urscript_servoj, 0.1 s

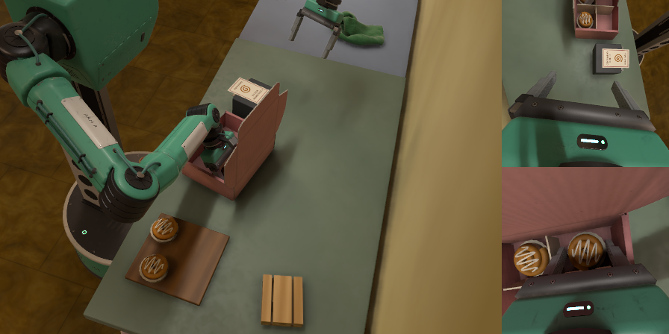R joints 75 23 -112 115 -143 80 110, 495 -45 27, 46 -3 -89, -8 -100 -1, 77. L joints 49 57 -33 99 101 -102 114, 545 336 253, -12 -49 -86, -97 23 0, 110. Torso joints 696. Base. Camera 861 -762 1113, -24 56 -79, 89 45 4
servoj([1.3134, 0.3985, -1.9473, 2.0100, -2.4889, 1.3963, 1.9250]) # right
rq_move(76) # right
servoj([0.8501, 0.9970, -0.5749, 1.7346, 1.7648, -1.7864, 1.9831]) # left
rq_move(0) # left
set_torso([0.696])
set_base([0.000, 0.000, 0.0000])

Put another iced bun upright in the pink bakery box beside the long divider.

servoj([1.3286, 0.4038, -1.9339, 2.0266, -2.4697, 1.4090, 1.9190]) # right
set_base([0.000, 0.000, 0.0004])
